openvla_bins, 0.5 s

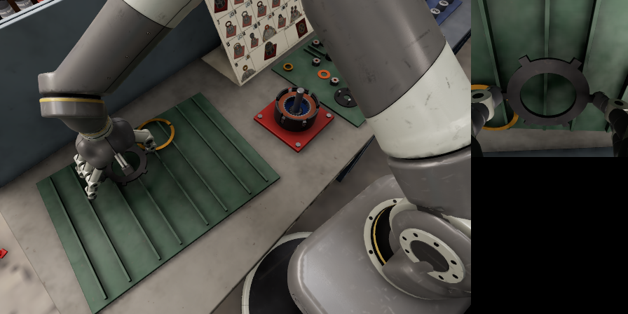R -277 14 701, -7 39 92, -80 52 -28, 113, tips 0 -71 176, 30 102 173, 0 65 178, -30 95 176. Base. Camera 670, -2 -50 -86

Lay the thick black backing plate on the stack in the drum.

223 81 122 128 124 121 165 128 128 128 128 127 128 128 128 128 128 128 128 128 128 128
